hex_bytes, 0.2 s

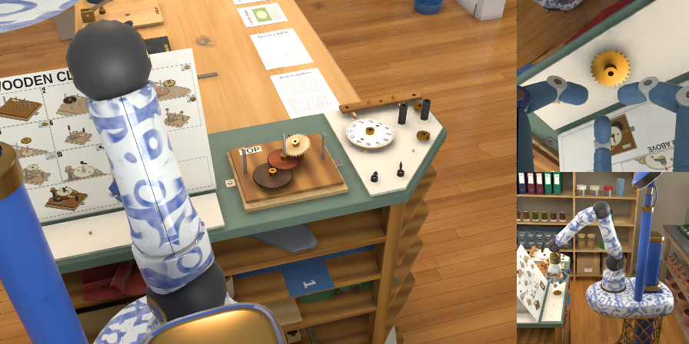R -251 813 862, 2 100 0, -69 1 73, 32, tips 0 -24 132, 21 12 132, -21 12 132. Base. Camera 1788, -3 65 76, 100 5 0

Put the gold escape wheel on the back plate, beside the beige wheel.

8928248778098017E3C5C800800800800800800800800800800800800
